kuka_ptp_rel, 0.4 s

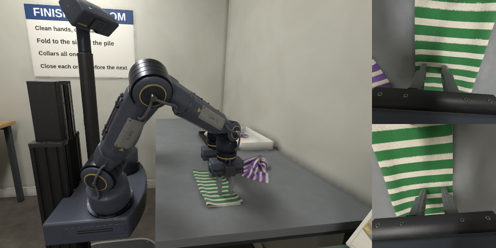R joints 14 28 24 101 -37 60 -62, 465 -211 15, 3 0 -100, 100 0 3, 29. L joints -33 51 8 79 -25 64 -38, 464 -86 15, 3 0 -100, -100 0 -3, 29. Torso joints 369. Base. Camera 228 -818 401, 15 96 -22, 99 -15 1

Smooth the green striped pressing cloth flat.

R: PTP_REL {A1 -0.17, A2 1.25, A3 -0.02, A4 -1.96, A5 0.34, A6 1.22, A7 -0.63}
R: GRIP(37.0)
L: PTP_REL {A1 0.43, A2 0.81, A3 0.02, A4 -1.59, A5 0.12, A6 0.77, A7 -0.81}
L: GRIP(37.7)
